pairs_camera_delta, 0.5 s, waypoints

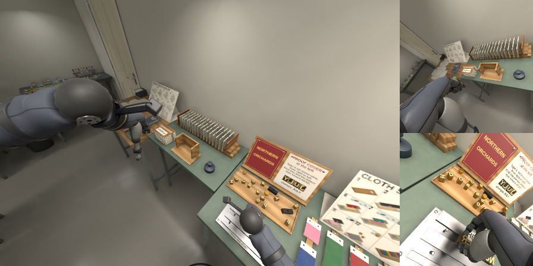R 210 404 623, -9 82 56, 67 -37 64, 7, tips 15 32 124, 15 62 125, 6 45 63, -10 43 56, -22 42 51. L -182 29 426, 0 76 64, 10 64 -76, 96, tips 15 12 123, 21 -106 124, 4 -106 125, -13 -107 122, -28 -104 102. Base. Camera 1617, 0 -76 -65

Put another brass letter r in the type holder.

R: position x=+2 y=+10 z=+4 rotation rx=+4.9 ry=+2.9 rz=-3.4 grip=-7 thumb thumb_x=+1 thumb_y=+11 thumb_z=-3 index index_x=+2 index_y=-12 index_z=-4 middle middle_x=+0 middle_y=+0 middle_z=+0 ring ring_x=+0 ring_y=+0 ring_z=+0 little little_x=+1 little_y=-1 little_z=+0 | L: position x=+0 y=+0 z=+0
